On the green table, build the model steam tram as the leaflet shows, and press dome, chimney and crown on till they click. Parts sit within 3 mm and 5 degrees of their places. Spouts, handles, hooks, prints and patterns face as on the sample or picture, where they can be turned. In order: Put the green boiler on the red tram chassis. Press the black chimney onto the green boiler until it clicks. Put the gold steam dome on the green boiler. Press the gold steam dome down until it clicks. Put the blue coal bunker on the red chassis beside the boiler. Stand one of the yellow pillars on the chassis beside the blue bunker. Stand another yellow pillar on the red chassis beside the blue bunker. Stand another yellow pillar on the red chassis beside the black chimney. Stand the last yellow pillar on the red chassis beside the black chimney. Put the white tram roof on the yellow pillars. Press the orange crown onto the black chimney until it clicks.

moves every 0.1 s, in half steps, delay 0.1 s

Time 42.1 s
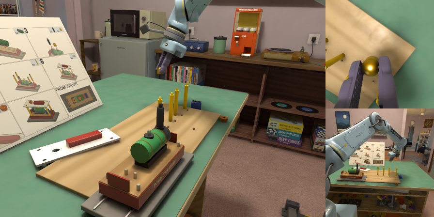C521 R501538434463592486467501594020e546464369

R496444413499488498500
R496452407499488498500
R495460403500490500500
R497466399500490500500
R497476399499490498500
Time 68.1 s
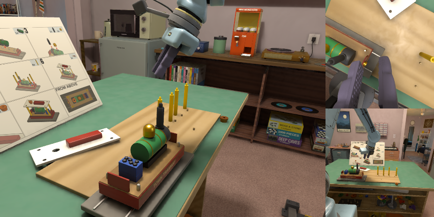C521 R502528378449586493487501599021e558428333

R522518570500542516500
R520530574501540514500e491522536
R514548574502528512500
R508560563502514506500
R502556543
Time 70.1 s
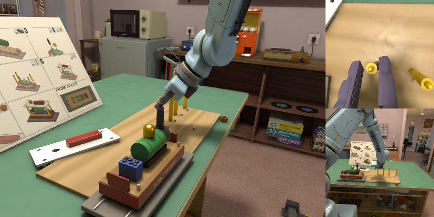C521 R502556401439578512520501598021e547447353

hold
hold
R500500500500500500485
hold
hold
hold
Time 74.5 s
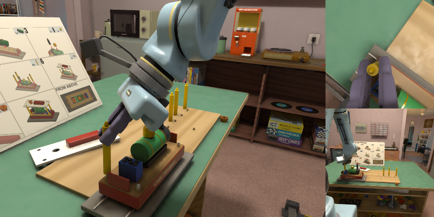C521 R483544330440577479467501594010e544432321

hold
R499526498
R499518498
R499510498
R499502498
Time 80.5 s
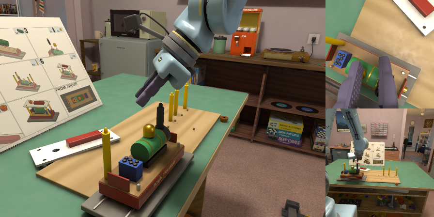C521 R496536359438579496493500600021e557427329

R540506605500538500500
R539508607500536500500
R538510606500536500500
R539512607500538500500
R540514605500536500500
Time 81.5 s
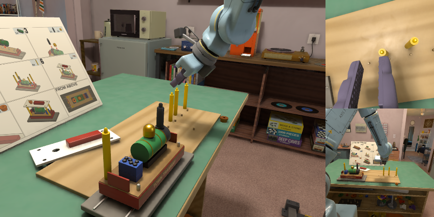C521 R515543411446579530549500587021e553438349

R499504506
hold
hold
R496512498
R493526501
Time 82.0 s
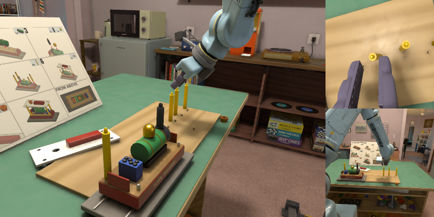C521 R515544412446578530549500587021e553439349

R490536503502500499500
R488538505
R488536502
R490528500
R493518498
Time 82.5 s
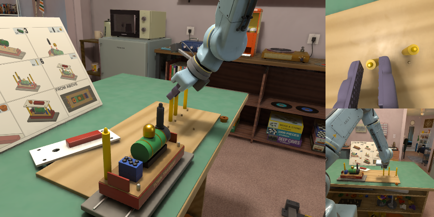C521 R512554413446579531549499587021e547446353

R493512498
R496508498
hold
hold
R500500500500500500484
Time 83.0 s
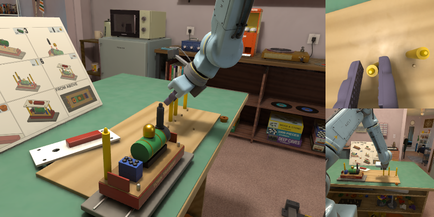C521 R511556412446578531549499587021e545448353

hold
hold
hold
hold
hold
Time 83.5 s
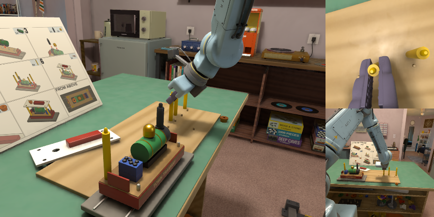C521 R511556413446578531549499587009e545448353

hold
hold
R500480500
R500458497
R500432490
R496414480
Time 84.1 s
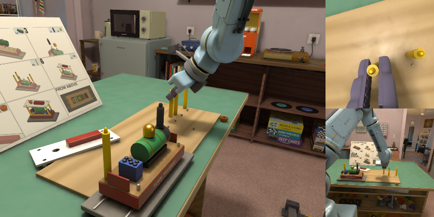C521 R511552412446578531549499587010e547445351

R492406462500496500500
R489410446500492500500
R487422431500482500500
R484430417500470500500
R483444407500464500500
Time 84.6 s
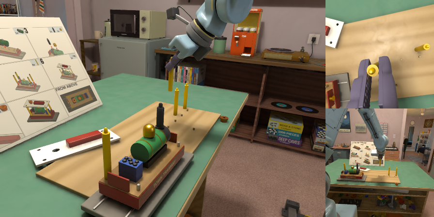C521 R508527398443578525540499592010e562426334

R481456402498462501500
R480468397497462500500
R480478394499462498500
R479486390500460500500
R481494389500460500500
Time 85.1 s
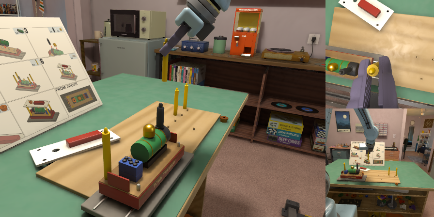C521 R504517374438578506509500600010e569420324

R482504390499462498500
R482512390499462498500
R482524390500464500500
R483534397500468500500
R484548405500480500500
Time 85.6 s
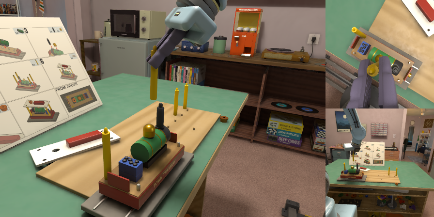C521 R498519344440579484474500597010e571418318

R484562415500490500500
R489574436
R493582457
R497568477
R499546493
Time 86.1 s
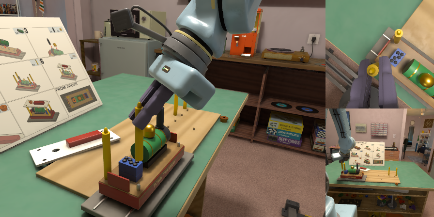C521 R495539324443579478464500593010e554425319

R503522500
hold
R500500500
hold
hold
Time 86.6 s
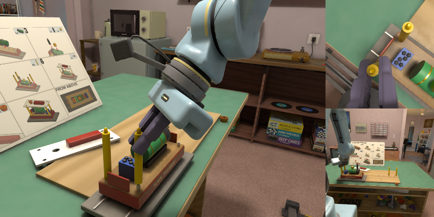C521 R495543323442579478464499593010e552427319

hold
R500500500497500500500
R500502500
R500506500
R500510500
R500514500
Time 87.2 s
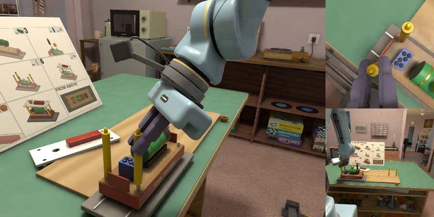C521 R495544323442578477464501593010e550428320

R500518500500498500500
R500520500
R498516501
R500512500
hold
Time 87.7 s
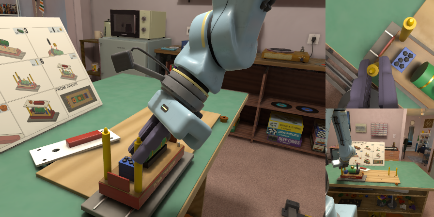C521 R495546323442578476463501593010e548429321

hold
R497508500
R497502500500500497510
R498500501502500499509
R498500501
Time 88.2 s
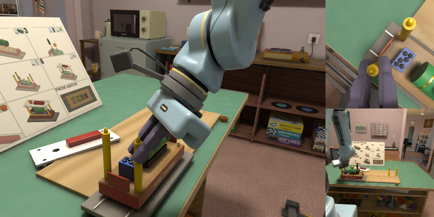C521 R495546324443579477463501593012e548429321

hold
hold
hold
R504484505
R508468509
R513456510
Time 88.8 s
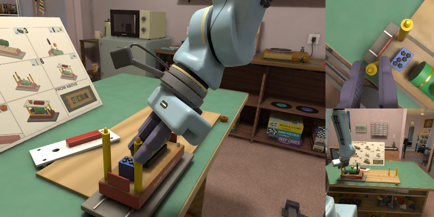C521 R495544324443579477463500593019e549429321

R513454513500502500503
R518454532500504500500
R523458559500510500500
R528468584499518498500
R528478596500526500500
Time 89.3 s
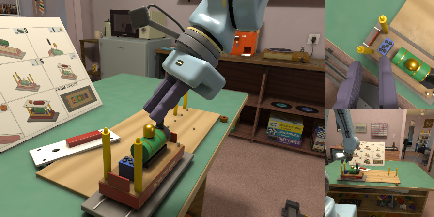C521 R500532334441579480469501595022e562422320

R526486603500530500500
R527492608500532500500
R527496608500534500500
R525498606500532500500
R525502606500532500500e502512537
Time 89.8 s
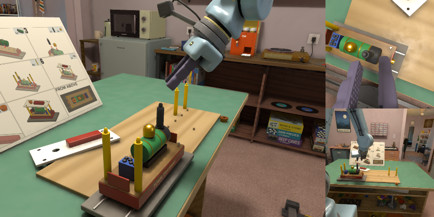C521 R508529362438579498497501600022e567421326

R524504607500532500500
R524506607500534500500
R521510604500532500500
R523514606503532500500
R522516609503532500500
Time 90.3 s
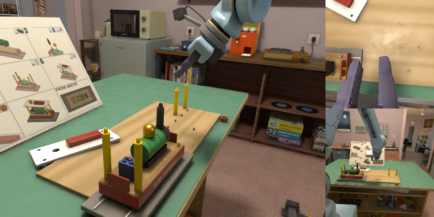C521 R514531391440579516527501596022e565426336

R520522606500534500500
R517528603500532500500
R512538594500526500500
R508544582500518500500
R499542552
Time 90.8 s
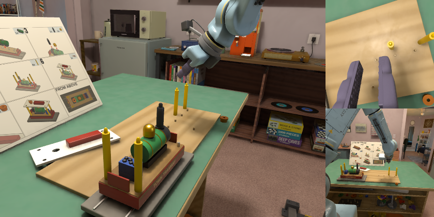C521 R519540420448579532553501585022e558438352

R496534527503502500500
R496520508
R498506501500500500500
R499500498
hold
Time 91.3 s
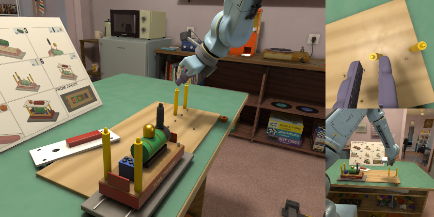C521 R519545424448579533554500584022e556442356

hold
hold
R496512501
R494524502500502500500
R490536503
R488536505
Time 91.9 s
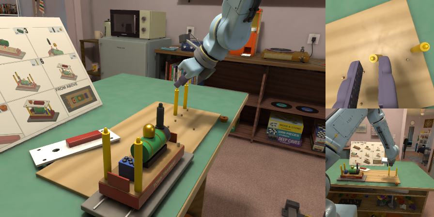C521 R518549424448579534555500584022e553445358

R490534503
R493526501
R494518499
R493512498
R496506498
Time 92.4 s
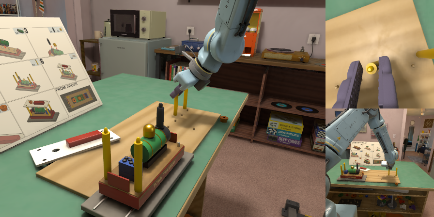C521 R516556425448579534555500584022e550450360

hold
hold
R500500500500500500484
hold
hold
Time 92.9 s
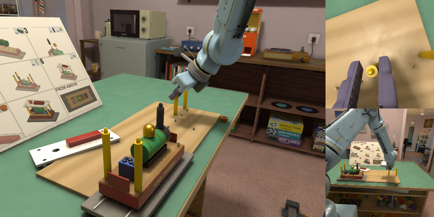C521 R515556424448579534555500584022e549450360

hold
hold
hold
hold
hold
R500484500
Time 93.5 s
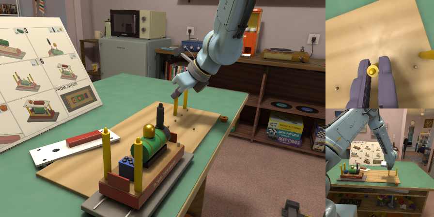C521 R515556424448579534555500584010e549450360

R498464494502498499500
R493446472502490499500
R486440449500484500500
R481446427498476501500
R476458411500472500500
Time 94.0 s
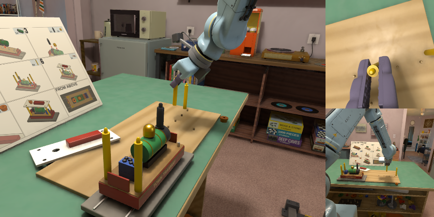C521 R513545417446578530548500588010e553442354

R474468402500470500500
R473476398500468500500
R474484397500468500500
R474490397499468498500
R474496399499470498500
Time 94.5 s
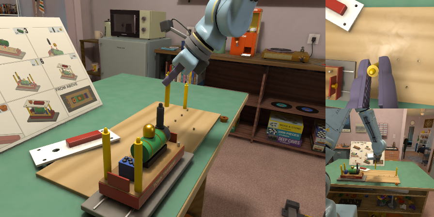C521 R506537390439578513520499598010e558432341

R473500398498470501500
R477508403500474500500
R480516416500480500500
R485524445
R494526477
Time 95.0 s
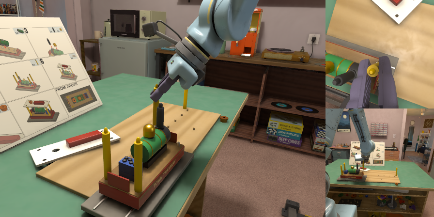C521 R499539365438578499497500600010e557429333

R499518493
hold
hold
hold
R500502500499498498500
R500504500
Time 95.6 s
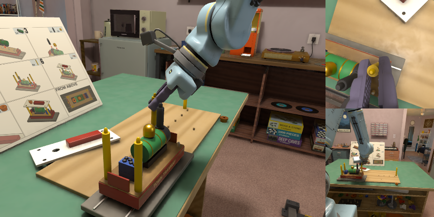C521 R499542363438579498497500600010e554430334

R500504503
R501504502
R500506500
R500508500
R500512500
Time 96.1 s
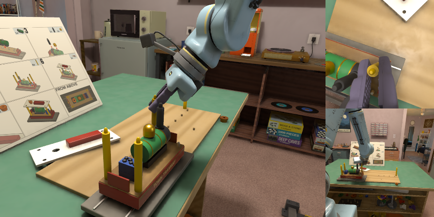C521 R499544363439579497497501600010e553431335

R500516500
R500518500
R500516500
R500514500
hold
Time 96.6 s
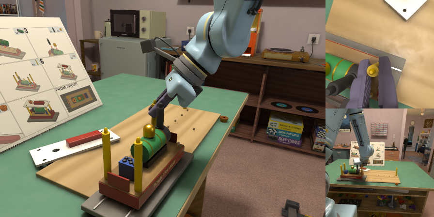C521 R499546364438578497497501600010e551433336

hold
R500508500
R498502501500500497510e505500506
R498502501499500498508
R498500501500500500500
hold
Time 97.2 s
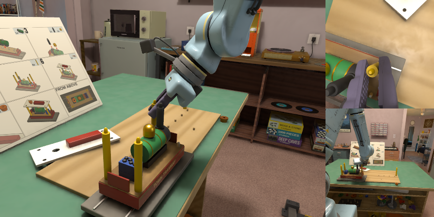C521 R499546364438579497497501600018e552433337

hold
hold
R505486503
R509470505
R514458504
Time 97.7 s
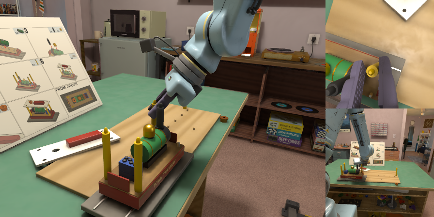C521 R499545364438579497497501600018e553432336

R516456507
R521468532500504500500
R527482561499510498503
R532494583500520497500
R536498594500528497500
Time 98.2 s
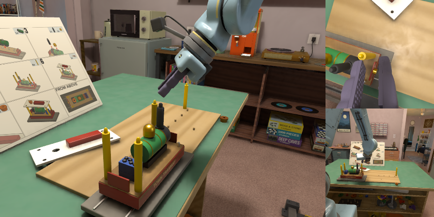C521 R505536371438579499500501600020e561427335

R535502598500530497500
R536504600500530497500
R537506602500532497500
R536506600500532497500
R536508600499532496500
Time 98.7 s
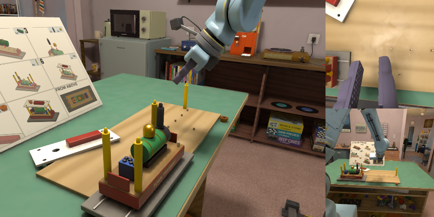C521 R514536397443580516527501596021e561431343

R536510600497532497500
R533512597499532498500
R532516595500530497500
R531518591500526497500
R525522583499520498500
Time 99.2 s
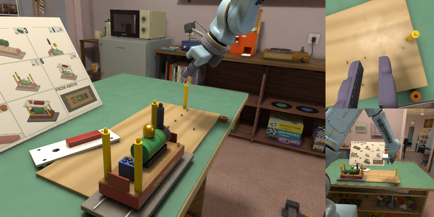C521 R524540424452582530554501584021e558438353

R516524560500512500500
R508522535
R501512514
hold
hold
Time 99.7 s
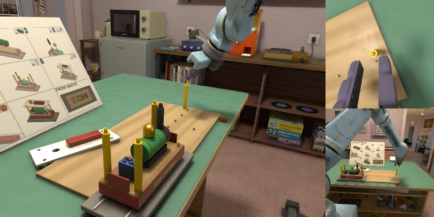C521 R528545438456583535562500578021e556447361

hold
R497516503500502500500
R493532504
R491546505
R489546506502500499500
